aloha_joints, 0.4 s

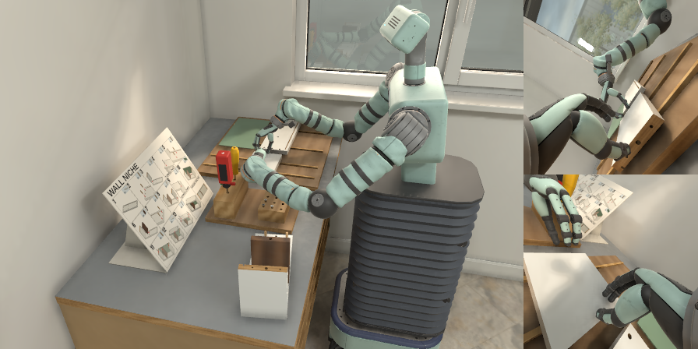R joints 35 12 -4 92 60 -90 24, 571 -120 58, 0 26 -97, 91 40 11, 20, tips 13 23 104, 20 55 106, 6 56 105. L joints 45 28 -31 76 123 -59 -65, 552 19 79, 24 -57 -79, 0 81 -59, 48, tips 12 -9 104, 20 -69 105, 6 -70 106. Torso joints 242. Base. Camera 173 1399 912, 22 -82 -52, -97 -25 -2
[0.783, 0.491, -0.548, 1.326, 2.139, -1.030, -1.134, 0.59, 0.012, -0.009, 0.104, 0.020, -0.069, 0.105, 0.006, -0.070, 0.106, 0.615, 0.216, -0.066, 1.608, 1.046, -1.564, 0.422, 0.24, 0.013, 0.023, 0.104, 0.020, 0.055, 0.106, 0.006, 0.056, 0.105, 0.242, 0.000, 0.000, 0.000]

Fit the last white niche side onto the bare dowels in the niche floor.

[0.811, 0.411, -0.564, 1.236, 2.109, -1.008, -1.180, 0.60, 0.012, -0.009, 0.104, 0.020, -0.069, 0.105, 0.006, -0.070, 0.106, 0.609, 0.227, -0.087, 1.584, 1.037, -1.518, 0.404, 0.24, 0.013, 0.023, 0.105, 0.020, 0.055, 0.106, 0.006, 0.056, 0.105, 0.242, 0.000, 0.000, 0.000]
